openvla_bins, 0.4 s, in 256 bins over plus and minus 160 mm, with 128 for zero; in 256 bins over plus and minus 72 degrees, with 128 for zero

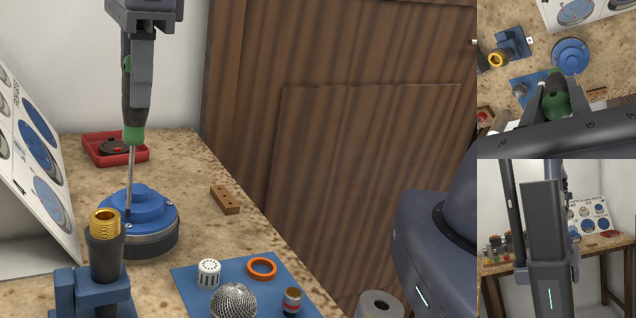R -113 -76 515, -11 90 43, -41 -44 80, 31. Camera 392, 11 -90 -42

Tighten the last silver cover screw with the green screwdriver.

105 111 136 134 74 102 51
